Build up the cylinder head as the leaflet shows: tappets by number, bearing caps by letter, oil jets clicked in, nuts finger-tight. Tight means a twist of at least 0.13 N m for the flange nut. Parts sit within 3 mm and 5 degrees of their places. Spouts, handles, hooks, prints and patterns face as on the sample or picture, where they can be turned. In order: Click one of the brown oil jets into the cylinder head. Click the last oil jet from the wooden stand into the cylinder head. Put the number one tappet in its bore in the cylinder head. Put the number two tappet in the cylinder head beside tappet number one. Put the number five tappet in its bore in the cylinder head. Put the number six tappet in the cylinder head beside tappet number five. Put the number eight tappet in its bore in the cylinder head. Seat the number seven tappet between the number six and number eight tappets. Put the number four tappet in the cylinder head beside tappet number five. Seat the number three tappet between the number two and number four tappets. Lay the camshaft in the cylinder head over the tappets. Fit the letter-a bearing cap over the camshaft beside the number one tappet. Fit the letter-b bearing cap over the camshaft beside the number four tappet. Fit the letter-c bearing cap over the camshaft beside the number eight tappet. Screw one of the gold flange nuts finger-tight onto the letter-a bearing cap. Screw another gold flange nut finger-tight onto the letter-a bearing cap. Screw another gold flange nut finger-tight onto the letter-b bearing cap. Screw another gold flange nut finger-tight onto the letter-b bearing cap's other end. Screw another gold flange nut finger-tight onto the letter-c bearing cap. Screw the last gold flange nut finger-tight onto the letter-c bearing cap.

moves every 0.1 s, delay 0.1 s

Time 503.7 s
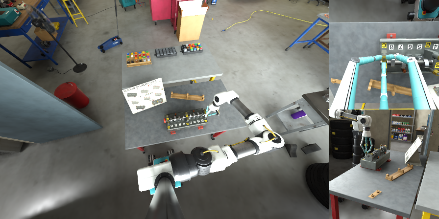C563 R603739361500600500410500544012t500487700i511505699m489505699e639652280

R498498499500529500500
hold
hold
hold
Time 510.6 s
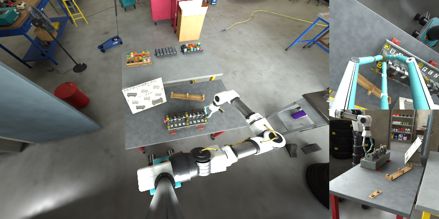C563 R603738360500600500400500494011t500488699i510505699m489507699e639650280

R498500500500575500500
R498500500501571500500
R498500500501551500500
hold
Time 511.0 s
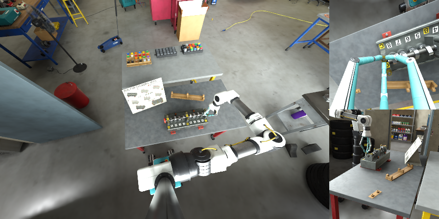C563 R603738360500600500428500569011t500488699i510505699m489507699e639650281

hold
R499499500500503500500
hold
hold
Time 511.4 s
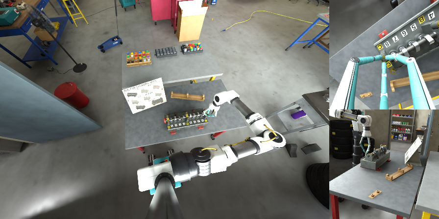C563 R603738361500600500440500580011t500488699i510505699m489506699e639649281

hold
R499500500500498500500t500508498i490496496m509493497
R499500500500497500500t500500499i500500501m500500501
R499500500500494500500t500499500i501500500m499500500
R499500499500488500500t500499500i501501500m499501500
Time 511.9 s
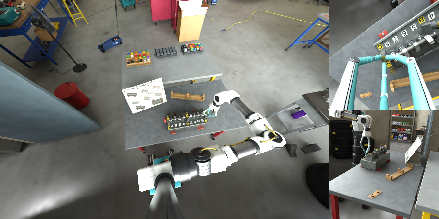C563 R603738361500600500439500579014t500486699i511505700m488507700e639650281

R499499499500468500500t500499500i501501499m498501499
R499498499500448500500t500498500i502502500m498502500
R499498499500433500500t500497500i503502500m498502500
R499498499500427500500i502501500m499501500
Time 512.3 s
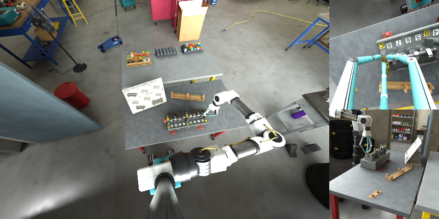C563 R603738361500600500413500550019t500483699i513507699m486508699e639650281

R499498499500424500500
R499498499500424500500i502501500m499500500
R499499498500423500500e501502498
R499499498500424500500
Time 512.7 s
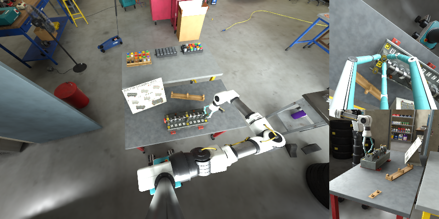C563 R603738361500600500405500467023t500482699i515508699m485509699e639649281

R499499498500423500500
R499498499501424500500
R499498499500423500500
R499498499500424500500
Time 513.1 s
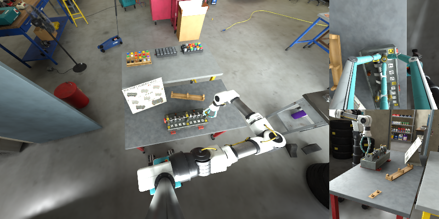C563 R603737360500600500464500407024t500482699i516509699m484509699e639649280

R499498499500423500500
R499499499500424500500
R499498499500424500500
R499498498500424500500
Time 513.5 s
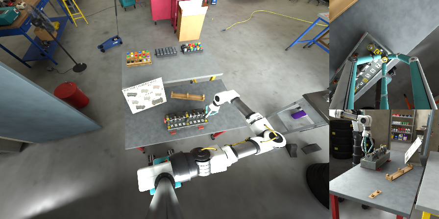C563 R603737360500600500548500412024t500482699i516509699m484509699e639649280

R499498499500423500500
R499499499500423500500
R499499499500423500500
R499499499500424500500
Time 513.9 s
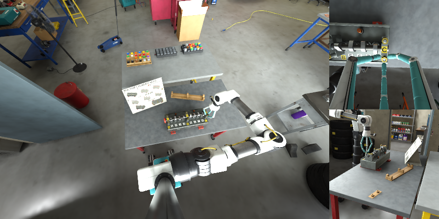C563 R603737360500600500598500481024t500482699i516509699m484509699e639649280

R499498498500424500500
R499498498500424500500
R499498499500424500500
R499498499500427500500
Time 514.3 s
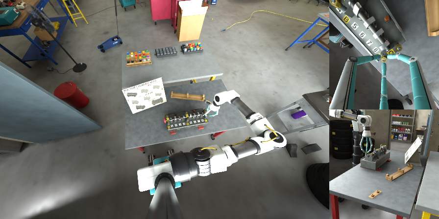C563 R603737360500600500578500562024t500482699i516509699m484509699e639648280

R499498499500447500500
hold
R498499499e501504501
Re501505501
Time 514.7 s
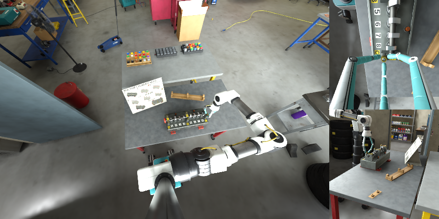C563 R603737360500600500533500594024t500482699i516509699m484509699e639648280

hold
hold
hold
R500498498500500500500
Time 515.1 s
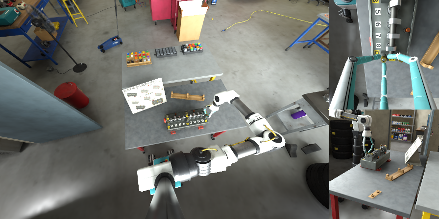C563 R603738361500600500532500595024t500482699i516509699m484509699e639650280

hold
hold
R499499499t500505500i496498500m504498500
R499499499500499500500
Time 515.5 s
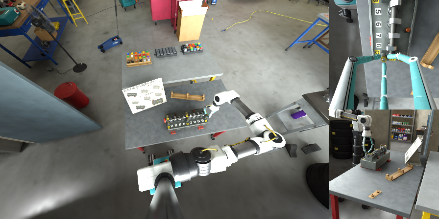C563 R603738360500600500532500595023t500482699i516509699m484509699e639650280

R499499499500500500500t500505500i496498500m504498500
Rt500505500i496498500m504498500
R499498499500502500500t500500499i496498500m500501500
R499498499500504500500t500501500i499500500m501499500
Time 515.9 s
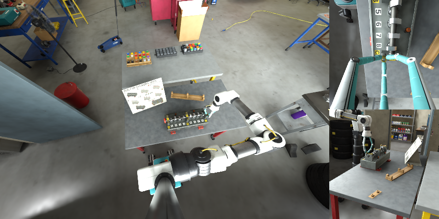C563 R603738360500600500532500595015t500487700i512507700m488507700e639650280

R499499499500511500500t500507498i493496497m508495497
R499499498500520500500t500512496i488493494m515491494
R499499498500538500500t500512495i487493494
R499499499500555500500t500511496
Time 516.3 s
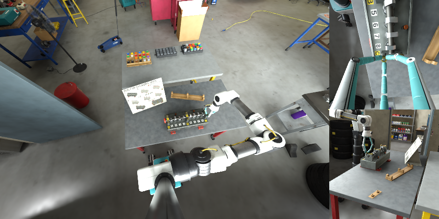C563 R603738360500600500546500589012t500488699i511506699m489507699e639650280

R499498499500567500500m512490495
R499498499500572500500i486493495
R499498499500574500500
R499499499500575500500
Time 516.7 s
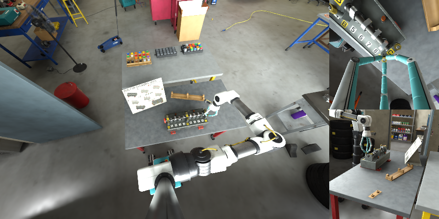C563 R603738360500600500594500535012t500488699i511506699m489507699e639650280

R499499498500575499500
R499499498500575499500
R499499498500575500500i485493494m513489494
R499499498500576500500t500510497i486494495m512489495
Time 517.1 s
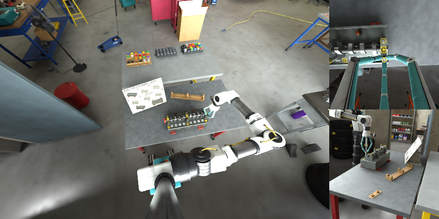C563 R603738360500600500588500453012t500488699i511506699m489507699e639650280

R499498498500576500500i485493494m512489494
R499499498500575500500t500513496i483493494m514488494
R498499499500575500500t500514495i481492492m516488492
R498499499500575500500t500513495i483493493m514489493
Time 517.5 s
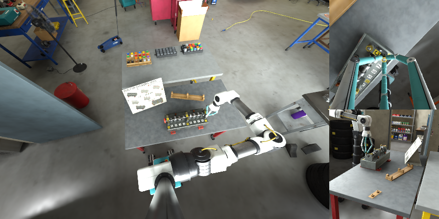C563 R603738360500600500522500402012t500488699i511506699m489507699e639649280

R498499499500575500500t500511496i485494494m512490494
R498499499500575500500e501503500
R498499499500575500500t500513496i483493494m514489494
R498499499500575500500t500514496i482491493m516487493
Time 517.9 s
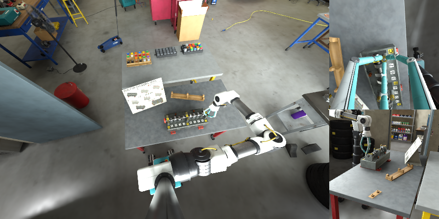C563 R603738360500600500441500420012t500488699i511506699m489507699e639649280

R498499499500575500500t500515495i481491492m517487492
R498499499500575500500
R499499499500576500500
R499499499500576500500
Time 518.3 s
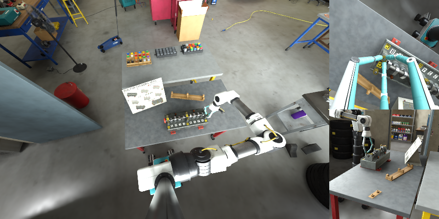C563 R603738360500600500400500492012t500488699i510505699m489506699e639649280

R499499499500575500500
R499499499500571500500
R499499499500551500500
R499499499500529500500t500510497i486495495m511490495
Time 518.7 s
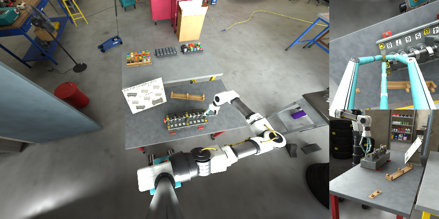C563 R603738360500600500427500568012t500488699i510506699m489506699e639649280

hold
hold
Ri487494495
hold
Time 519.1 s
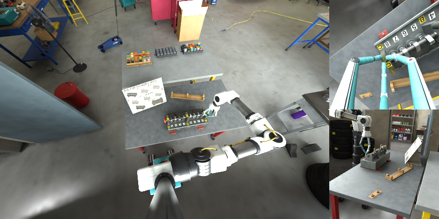C563 R603738360500600500439500579012t500488699i510506699m488506699e639649280

R499499499500499500500t500505499i493497498m506495498
R499499499500498500500t500501500i499500500m500500501
R499499499500496500500t500499500i501501500m499500500
R499499499500493500500t500498500i501501500m499501500
R499499499500479500500i502501499m498501499
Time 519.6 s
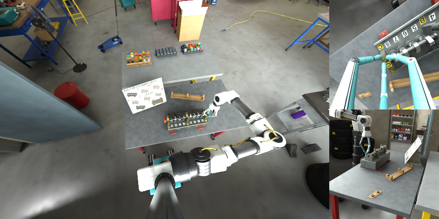C563 R603738360500600500437500577015t500486700i512507699m487507700e639649280

R499499499500458500500t500497500i502501500
R499498499500440500500i503501500m498501500
R499498499500429500500t500497499i502501500
R499498499500425500500t500498500i502501500m499501500
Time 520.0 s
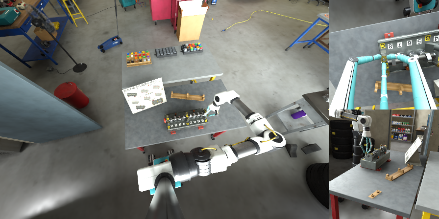C563 R603738360500600500408500540021t500483700i514508699m485508699e639649280

R499499499500424500500m499501500
R499499499500424500500e501502499
R499499498500424500500
R499498498501424500500
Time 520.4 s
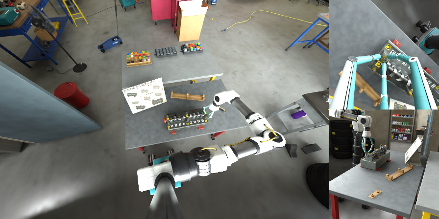C563 R603738360500600499410500456024t500481700i515509699m484509699e639649281

R499498499501424500500
R499498499500423500500
R499498499500423500500
R499498499500423500500
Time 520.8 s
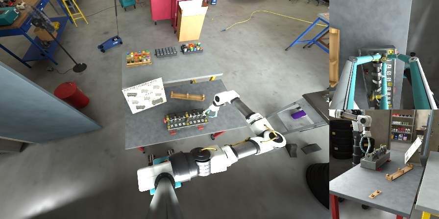C563 R603738360500600500475500403024t500481700i515509699m484509699e639649280

R499498499500424500500
R499498498500424500500
R499499498500424500500
R499499499500423500500
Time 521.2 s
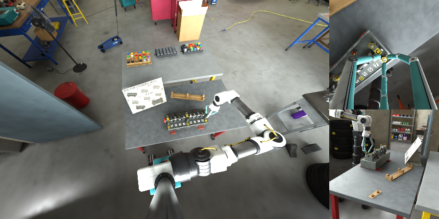C563 R603738360500600500558500418024t500481700i515509699m484509699e639649280

R499498499500423500500
R499498499500424500500
R499498499500424500500
R499499499500424501500
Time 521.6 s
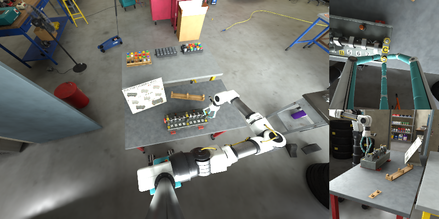C563 R603738360500600500600500492024t500481700i515509699m484509699e639649280

R499499499500423501500
R499499499500423500500
R499498499500424500500
R498498499500437500500
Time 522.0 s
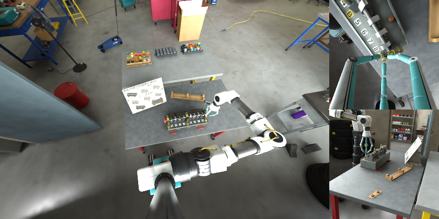C563 R603738360500600500570500571024t500481700i515509699m484509699e639649280

R498498499500460500500
R499499498500481500500
R499499498
hold
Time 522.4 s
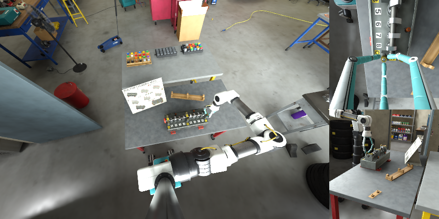C563 R603738360500600500532500595024t500481700i515509699m484509699e639649280

hold
R499498499500501500500t500503500i499499500m502499500
R499498499500503500500t500505500i497498500m504498500
Rt500505500
R499499499500503500500t500505500i497498500m504498500
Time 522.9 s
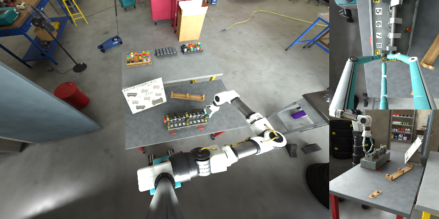C563 R603738360500600500532500595020t500484700i514508699m486508699e639648280

R499499499500503500500t500505500i497498500m504498500
R499499499500505500500t500501500i496498501m501500500
R499499499500510500500t500504498i496498499m504497498
R499499499500519500500t500510496i489494495m512493495
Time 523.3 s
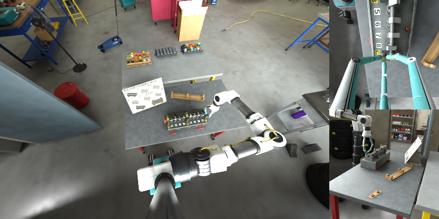C563 R603737360500600499536500593014t500487700i512507700m488507700e639649281

R499499499500537500500t500514495i484491493m517490493
R499498499501555500500t500511496i487494495m513492495
R499498499501568500500m512491495
R499498499500573500500
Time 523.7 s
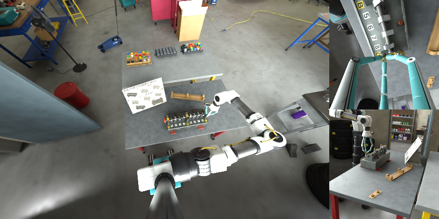C563 R603738360500600499566501575012t500488699i511506699m490507699e639648280

R499499499500574500500
R499499499500575500500
R499499499500575499500
R499498499500575499500
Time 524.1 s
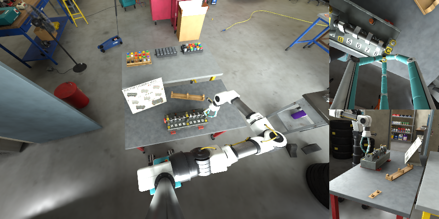C563 R603738360500600500600500502012t500488699i511506699m489507699e639648280

R499499499500575500500i486493494m513490494
R499499499500575500500t500512496i485493494
R499499498500575500500m514489494
R499499498500575500500i484492494
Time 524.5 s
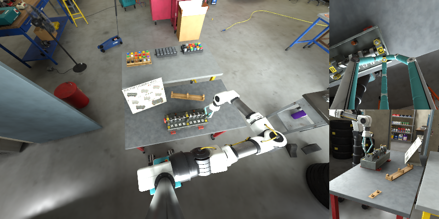C563 R603738360500600500567500426012t500488699i511506699m489507699e639648280

R499499498500575500500
R499499498500575500500i484493493
R499499498500575500500
R499499499500575500500t500513495i483492493m515489493
